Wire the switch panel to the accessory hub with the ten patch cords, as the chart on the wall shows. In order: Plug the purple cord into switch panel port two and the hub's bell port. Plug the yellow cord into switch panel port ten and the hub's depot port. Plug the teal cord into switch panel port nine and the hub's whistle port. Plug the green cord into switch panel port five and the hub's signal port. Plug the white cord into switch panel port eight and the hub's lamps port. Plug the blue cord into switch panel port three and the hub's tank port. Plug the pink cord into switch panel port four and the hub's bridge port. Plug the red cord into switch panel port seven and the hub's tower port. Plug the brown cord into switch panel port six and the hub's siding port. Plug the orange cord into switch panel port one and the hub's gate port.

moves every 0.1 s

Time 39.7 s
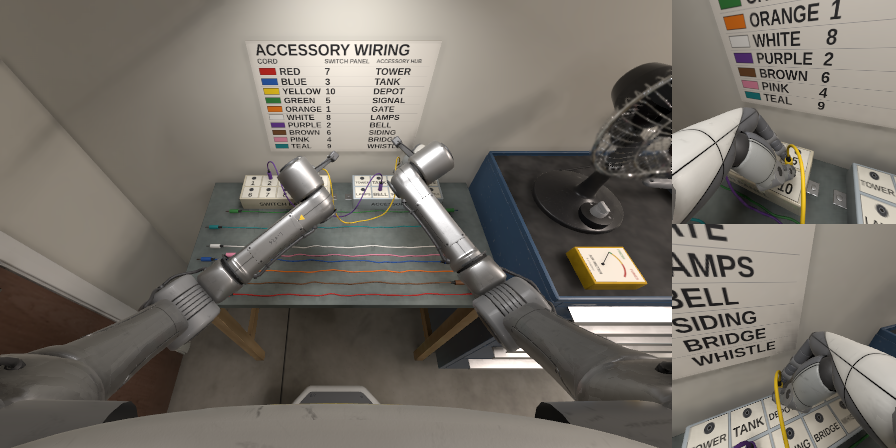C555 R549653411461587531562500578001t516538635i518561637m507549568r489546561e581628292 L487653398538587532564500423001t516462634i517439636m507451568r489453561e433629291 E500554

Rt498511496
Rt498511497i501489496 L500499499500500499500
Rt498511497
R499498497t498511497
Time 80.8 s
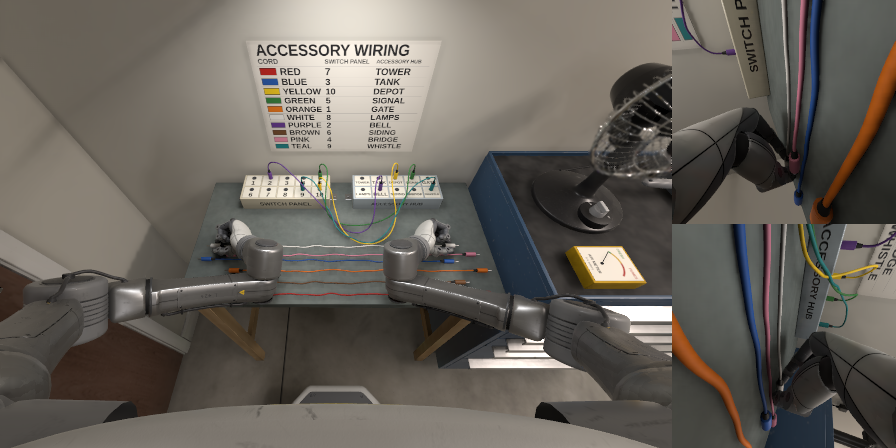C555 R580674357587550501499500600004t516536634i517565636m507547580r489543572e606624283 L419673355413550497503500400004t516464634i517435636m507453580r489456572e394615288 E500554

Ri501495500 Lt501495500
Rt501506500i501493500 Lt501495500i501506500
Lt501494500
Rt501504499 Lt500497499i500503499
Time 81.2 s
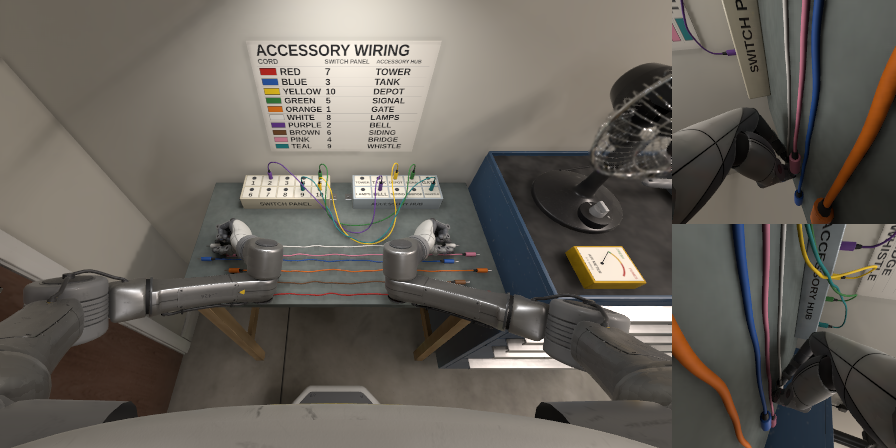C555 R580673357587550501499500600002t516537635i517563637m507547580r489543572e606624283 L419673355413550497503500400002t516462635i517436637m507453580r489456572e394615288 E500554

Rt501508497i502490496m500500499r500500499 Lt501490497i501509497m500500499r500500498
Rt502515495i503484494m500500496r500500497 Lt502484494i503515494m500500496r500500497
Rt502520493i504479491r500500497 Lt502480493i503518493r500500497
Rt502519493i504480492m500500496r500500497 Lt502481493m500500497r500500497
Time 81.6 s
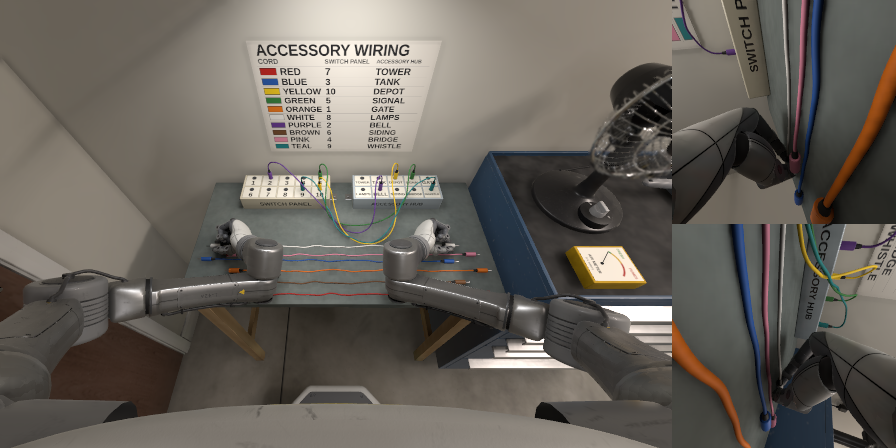C555 R580673357587550501499500600000t517539635i517562636m507547577r489543569e606624283 L419673355413550497503500400000t517461635i517438636m507453577r489456569e394615288 E500554

Rt502518493m500500497r500500497 Lt502481493i503518493m500500497r500500497
Rt502518494m500500497r500500497 Lt502481493m500500497r500500497
Rt501517494m500500497r500500497 Lt502481493m500500497r500500497
Rt502517494m500500497r500501497 Lt502481493m500500497r500499497
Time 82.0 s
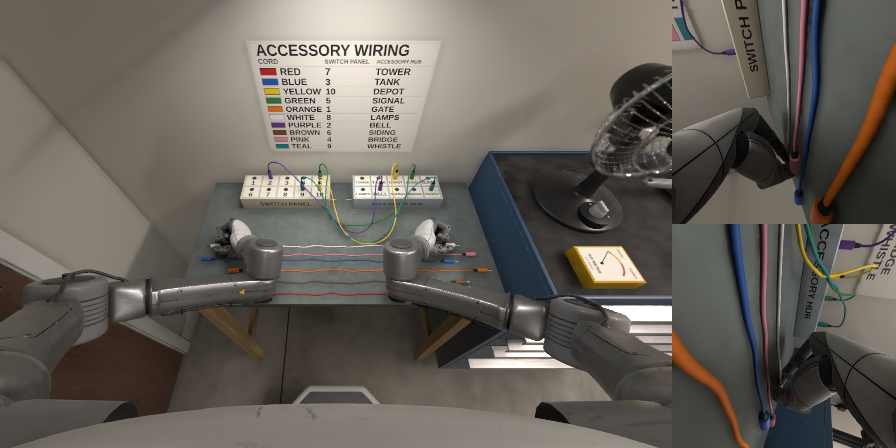C554 R581673357587550501499499600000t517539634i519562636m507547573r489543565e606624283 L419673355413550497503500400000t517461635i517438636m507452574r489456565e394615288 E500554

Rt502517494m500500497r500501497 L500501499t502481493m500500497r500499497
R498500498t502517494m500500497r500501497 L500497499t502481493m500500497r500499497
R496494498499500501500t502517494m500500497 L501492500500499499500t502481493m500500497r500499498e498495504
R492484499501501504500 L501481500501498496500t502484495i503515495m500500497r500499498
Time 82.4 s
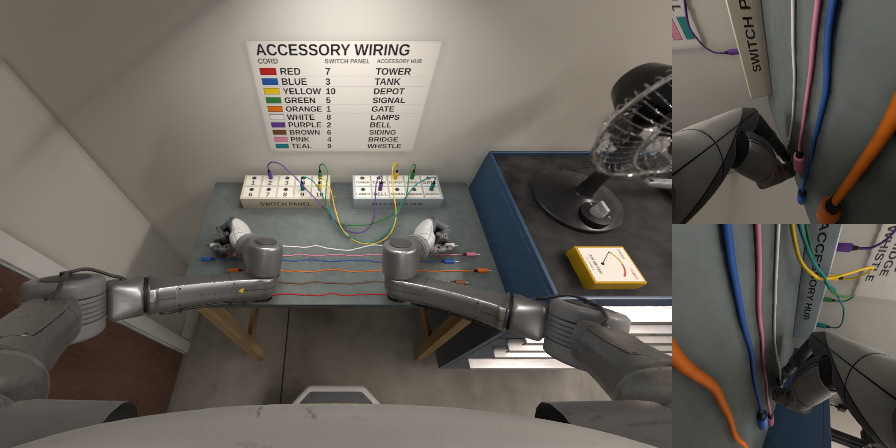C555 R579671357586551501499500600000t517539634i520561636m507547569r489545562e606624283 L419671354414551496504500400000t517460634i517438636m507452570r489455561e393614288 E500554

R488474499503503508500t502515495i500483493m500501498r500501499e501496505 L502471499503497493500t501489497i502510497m500499497r500499499
R485466498504504512500t502510497i499488496e501496505 L502464498505496488500t501490497r500499499
R484461499505505515500t502512496i500486495r500502499e499498503 L502460499506495485500t501489497i501512496
R484460499506506517500t502514496i502485495e497500503 L502459499506494483500t501487496i502514495
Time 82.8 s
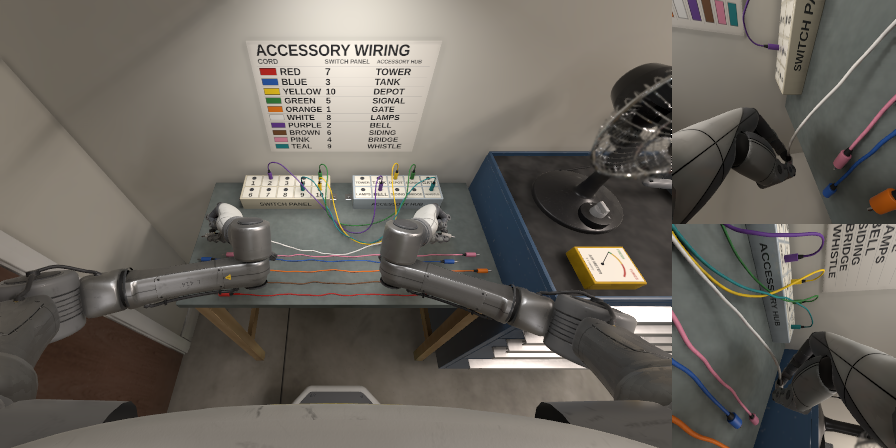C555 R573660357577564500505495600000t517539634i517562636m507548568r489546561e607623284 L420658354424565496510505401000t517461635i517437636m507451568r489454560e387610286 E500554

R484462499506507517500t503516495i503482494e494501504 L502458500506494483500t501485495i502516494
R483463501506507517500t503517494i503481493 L504460503506494483500t502483494i503517493
R482464503506506517500t503518493i503480492 L508463507506494484500t502481493i503518493
R479468508506506517500 L514469513506494484500t502481493
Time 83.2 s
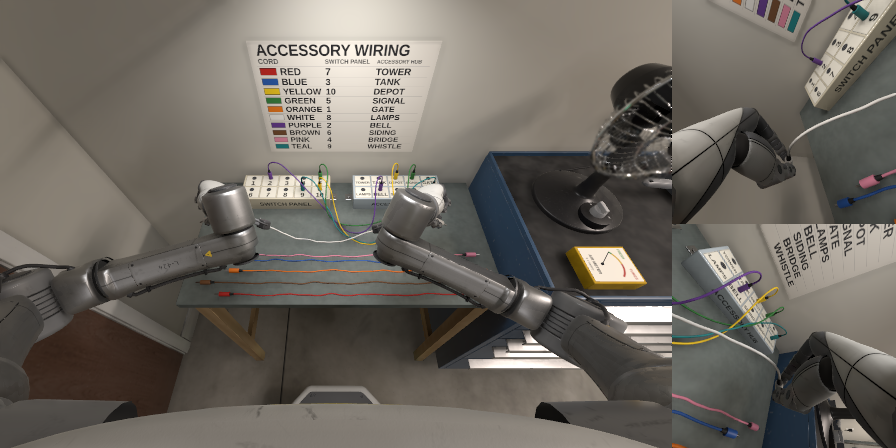C555 R564643358554584500518489598000t517538634i517561636m507548568r489547560e603624285 L424641357446584497522511403000t517460635i517438636m507451567r489454560e383607285 E500554

R477473514506506516500t503516495i503483494 L519476519506494483500t501487496i502513496e511501512
R476481521506506516500t503514496i503486495 L522485524506494483500t500491497i501509497e515504514
R476488525506506517500t502509498i501491497 L524491526507494483500t501490497i502510497e519507512
R476492527507506517500t502510497i501490496 L524493526507494483500t501489497i502512496e520508511
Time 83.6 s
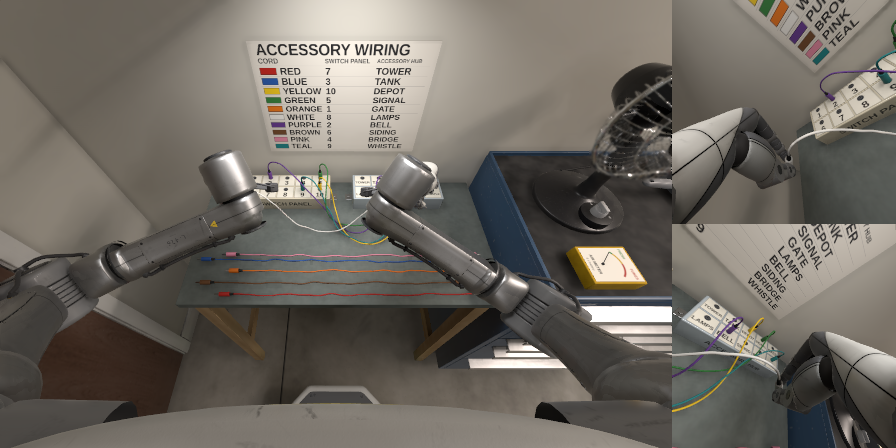C555 R552636367531595503530487594001t516538635i517561636m507548568r489547560e593626290 L434635368470595502534512407000t517461635i517437636m507451567r489454560e389609289 E500554

R476494528507506517500t503513496i502488495 L524494525507494483500t501486496i502514495e520508510
R476496527507506517500t503515495i502486495 L524496525507494483500t501485495i502516494e520509509
R476495527507506517500t503516495i503484495 L524496526507494483500t502483494i503517494e520508508
R476496528507505517500t503517494i503483494 L525496526507495483500t502481493i504519493
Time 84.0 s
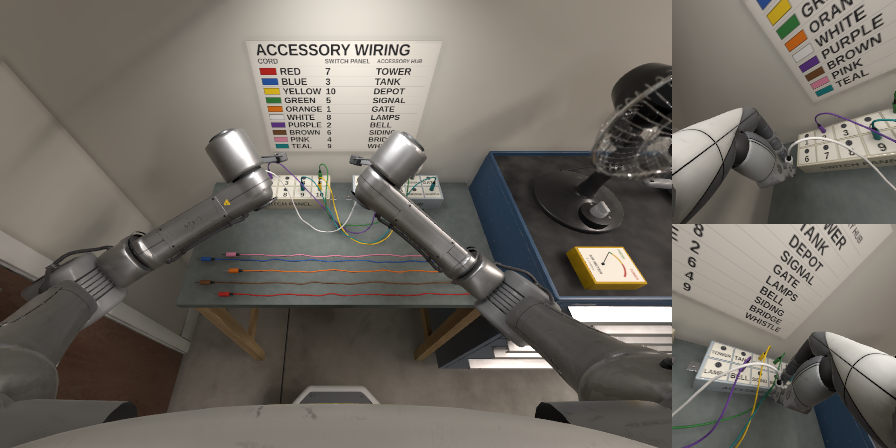C555 R540634380506599510542489590000t517538634i517561636m507548568r489547560e582626294 L445634380494599509545511412000t517460635i517438636m507451567r489454560e397613293 E500554

R476497528507505518500t503519494i503481493 L525496526508495483500t502481493
R476497528508506518500i503481492e481499507 L524497526508494483500t501482493
R477499527508506517500e484498507 L523500525507494483500t502482493
R479508525507506517500e493498504 L522509523507494483500t502483494i500519492
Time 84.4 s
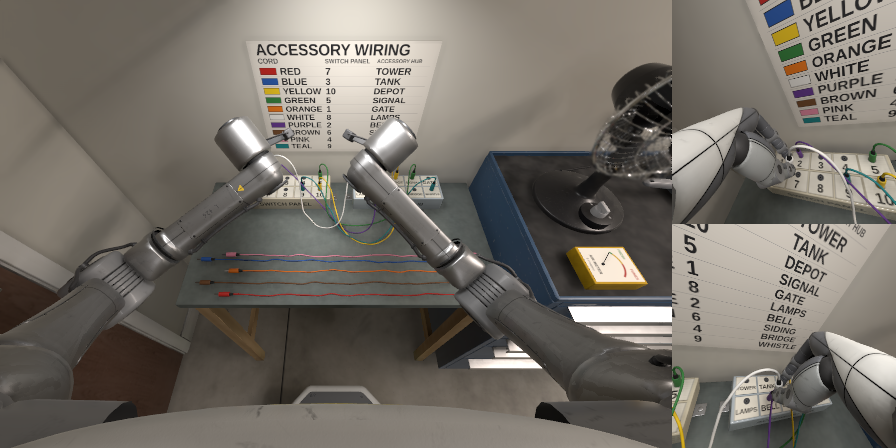C555 R530633391485597518551492585000t517538635i518561636m507548568r489547560e574625297 L455633391515597518554507416000t517460634i521438636m507451567r489454560e406616296 E500554

R482518522507506517500e497501499 L519519519507494483500t502482494
R488528514507506517500e499509487 L512529511507495483500
R495534505507505515500e504513481 L505534504507495485500
R499533499505503510500e508510484 L501531499505496490500
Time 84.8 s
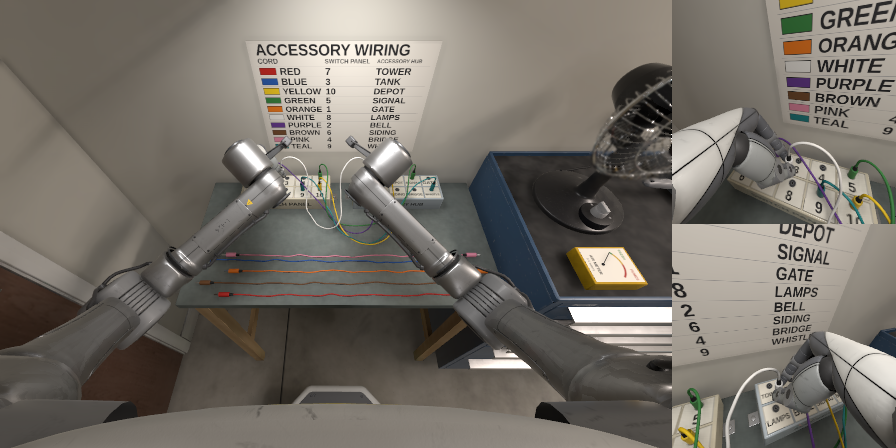C555 R523646398463588529560499580000t517539635i518561636m507548568r489547560e573628293 L461646397538588529562499422000t517460635i517438636m507451567r489454560e412623290 E500554

R501527498503502505500e510505491 L500525498503498495500
R502518499e507501496 L500518498t502484494i502515494
R502512499t503516494i502484494 L500511499t502486495i502514495
Rt501511497i501488496 L500505499t502491497i502509497
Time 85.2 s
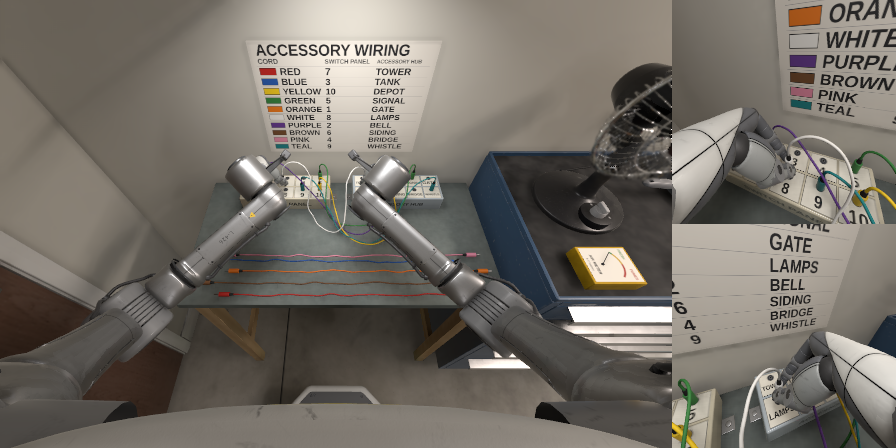C555 R523653398461587531561500579000t516538635i517561636m507548568r489547560e576630291 L461653397539586531563499422000t517461635i517438636m507451567r489454560e413627286 E500554

Rt501509497i501490497 Lm500500501
Rt501509497m500500501 Lr500500501
Rt501510497 Li501509497
Rt501510497
